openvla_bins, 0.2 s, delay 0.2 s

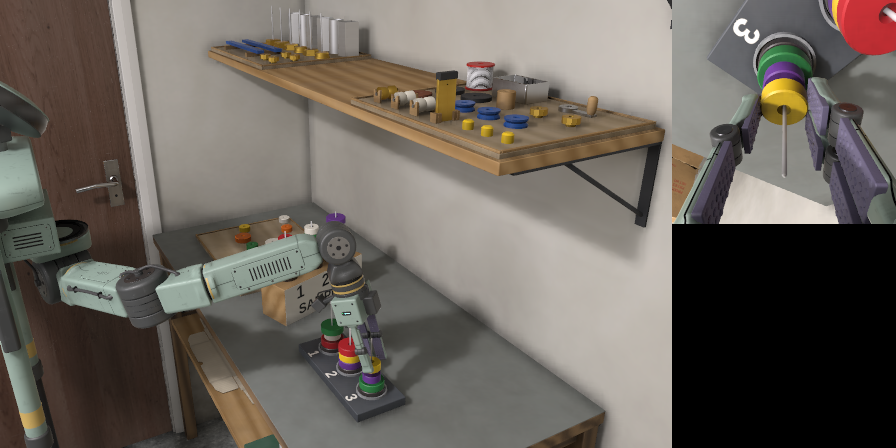R 67 260 1228, 27 92 28, 35 -37 86, 34. Base. Camera 822, -2 -92 -39

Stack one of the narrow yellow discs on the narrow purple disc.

128 128 128 128 128 128 95 128 128 128
